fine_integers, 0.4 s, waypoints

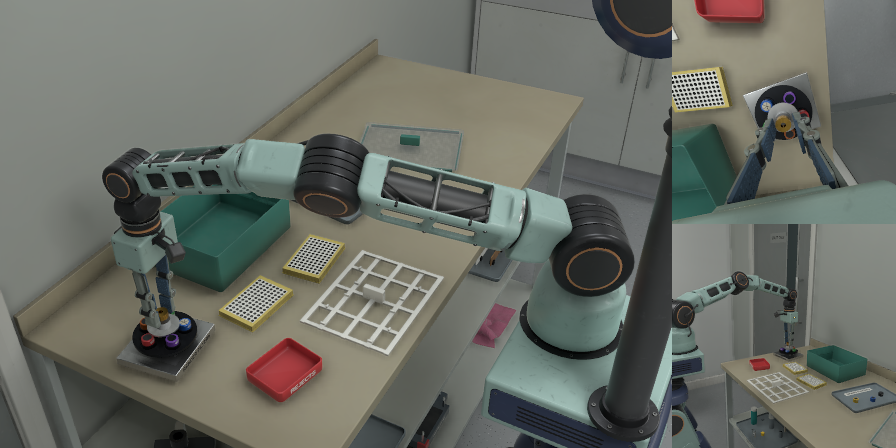R 693 181 99, 1 -1 -100, -9 100 -1, 32. Base. Camera -130 913 1035, 43 -69 -59, -86 -51 -3
69301,18112,9898,-1437,31318,-111,3181,0,0,0

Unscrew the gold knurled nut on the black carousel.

69278,18045,9900,13240,28422,-25,3181,-17,4,0
